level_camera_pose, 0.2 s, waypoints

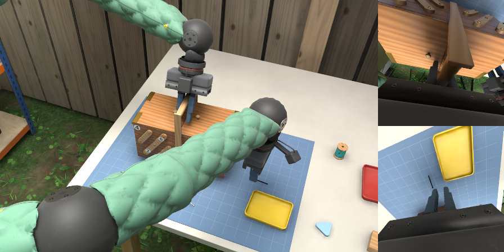R 174 817 626, 0 100 0, -46 0 -89, 15. L -12 716 737, -13 90 -41, 95 0 -32, 16. Camera 880, 0 71 70, 100 0 0
R543704406500600500454500411015 L497679434487590459595500468016

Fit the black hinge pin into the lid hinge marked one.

R544707412499600501455500411015 L497680434486590458595500468000
